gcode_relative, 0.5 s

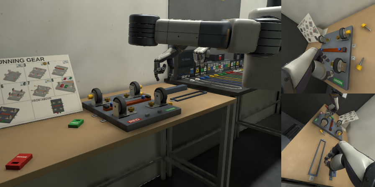R 404 -294 990, 0 0 -100, 46 89 0, 0, tips 14 37 123, 18 49 125, 6 44 69, -10 41 61, -22 40 55. L 461 77 978, -5 11 -99, -92 -38 0, 20, tips 15 -22 125, 15 -71 126, 6 -43 74, -10 -40 66, -21 -39 59. Base. Camera 3 945 1164, 54 -80 -25, -83 -55 -2

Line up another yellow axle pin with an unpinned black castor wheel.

T2 G91 G1 X-0.6 Y-62.3 Z-80.3 A1.7 B0.9 C25.7 S19.7
